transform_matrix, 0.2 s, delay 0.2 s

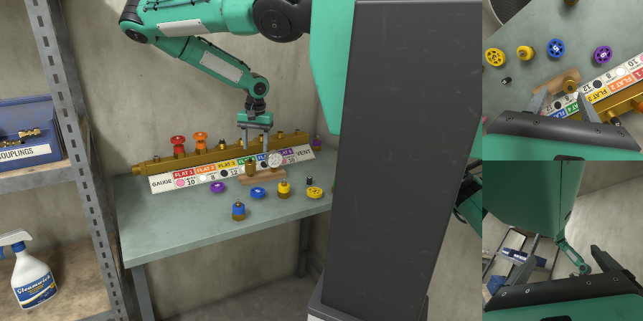R 158 25 331, -13 79 60, 90 -16 41, 110. L 339 458 143, 0 1 -100, -16 99 1, 60. Base. Camera -581 -16 609, 77 45 -45, 49 -87 -2
right matrix: -0.421 0.898 -0.128 0.158 -0.589 -0.163 0.791 0.025 0.690 0.409 0.598 0.331; gripper: 0.110
left matrix: -0.987 -0.161 0.003 0.339 -0.161 0.987 0.007 0.458 -0.005 0.007 -1.000 0.143; gripper: 0.060
base: 0.000 0.000 0.000

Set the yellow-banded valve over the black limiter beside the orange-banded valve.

right matrix: -0.421 0.898 -0.128 0.158 -0.588 -0.163 0.792 0.025 0.690 0.409 0.596 0.331
left matrix: -0.895 -0.446 -0.001 0.322 -0.446 0.895 -0.001 0.391 0.002 0.000 -1.000 0.126
